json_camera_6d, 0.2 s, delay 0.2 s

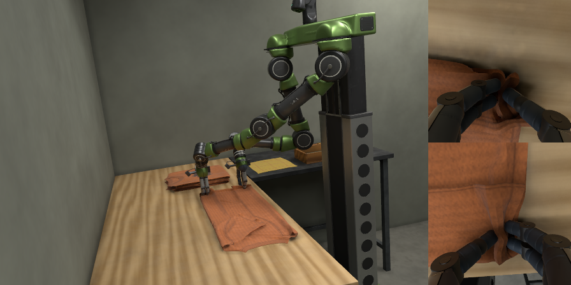R 153 222 1942, 12 97 20, -20 -18 96, 9, tips 0 -11 147, 12 15 148, -12 15 147. L -48 253 1908, 12 97 20, -19 -17 97, 4, tips 0 12 146, 12 -7 147, -12 -10 147. Base. Camera 646, -12 -97 -20
{"right": {"position": [0.153, 0.222, 1.942], "rotation": [-0.973, 0.152, -0.173, -0.199, -0.179, 0.963], "gripper": 0.009, "thumb": [0.000, -0.011, 0.147], "index": [0.012, 0.015, 0.148], "middle": [-0.012, 0.015, 0.147]}, "left": {"position": [-0.048, 0.253, 1.908], "rotation": [-0.975, 0.148, -0.165, -0.189, -0.173, 0.967], "gripper": 0.004, "thumb": [0.000, 0.012, 0.146], "index": [0.012, -0.007, 0.147], "middle": [-0.012, -0.010, 0.147]}, "base": [0.000, 0.000, 0.000]}

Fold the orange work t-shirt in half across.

{"right": {"position": [0.154, 0.226, 1.942], "rotation": [-0.973, 0.154, -0.172, -0.198, -0.175, 0.964], "gripper": 0.000, "thumb": [0.000, 0.020, 0.127], "index": [0.012, -0.011, 0.135], "middle": [-0.012, -0.009, 0.135]}, "left": {"position": [-0.046, 0.257, 1.908], "rotation": [-0.975, 0.152, -0.163, -0.188, -0.169, 0.967], "gripper": 0.000, "thumb": [0.000, 0.012, 0.145], "index": [0.012, 0.000, 0.146], "middle": [-0.012, -0.003, 0.147]}, "base": [0.000, 0.000, 0.000]}
